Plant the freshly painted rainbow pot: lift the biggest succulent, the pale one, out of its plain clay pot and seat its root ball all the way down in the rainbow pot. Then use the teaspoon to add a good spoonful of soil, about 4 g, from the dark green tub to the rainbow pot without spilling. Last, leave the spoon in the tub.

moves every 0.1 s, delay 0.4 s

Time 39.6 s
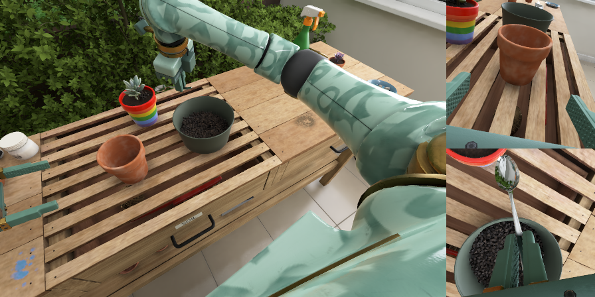C553 R471587370492597522535482592007e542557341 L405600305578527556558501418110e387580205

R525523485502500506500
R517529490503499507500
R509532495503499507500
R503533498503500507500e517524483
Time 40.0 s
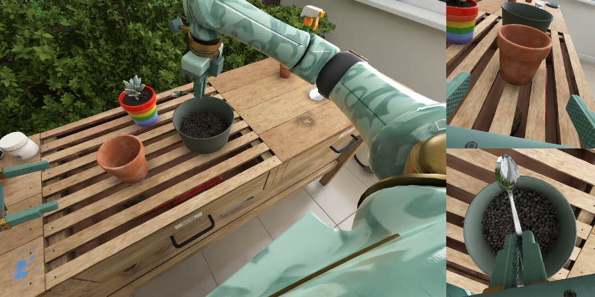C553 R485588362482598509542499591007e561559341 L405600305578527556558501418110e387580205

R501530500503500506500
R501525500503500505500
R501519499503500504500
R500514499502500504500
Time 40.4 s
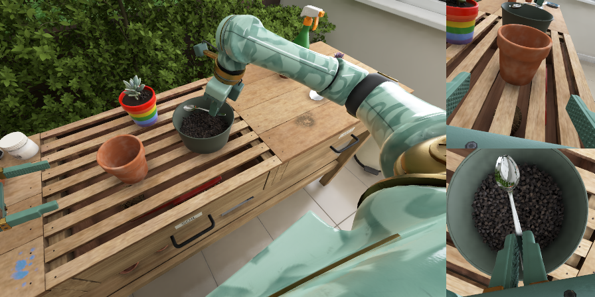C553 R493599357472595512542500591007e576567334 L405600305578527556558501418110e386580205

R500511500502500503500
R501509500501500503500
R501506499
R501503500
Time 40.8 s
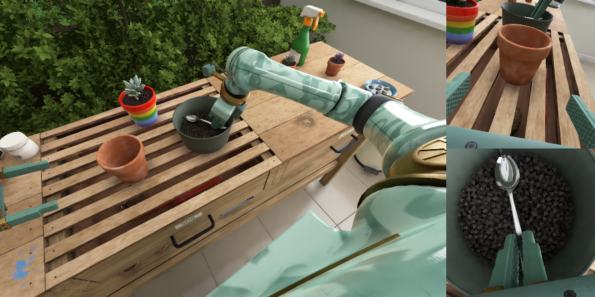C553 R493611357465592516542500591007e581574328 L405600305578527556558501418110e386580205

R500501500
hold
R500500499
hold
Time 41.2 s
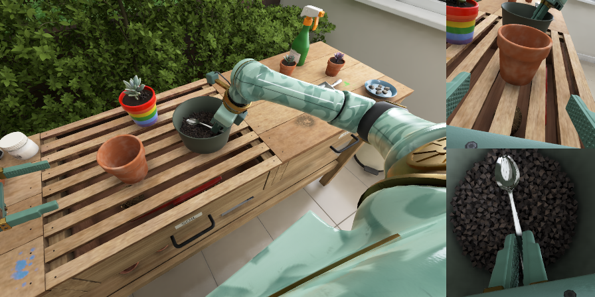C553 R493615357461590517541500591007e583576326 L405600305578527556558501418110e386580205

hold
hold
hold
hold
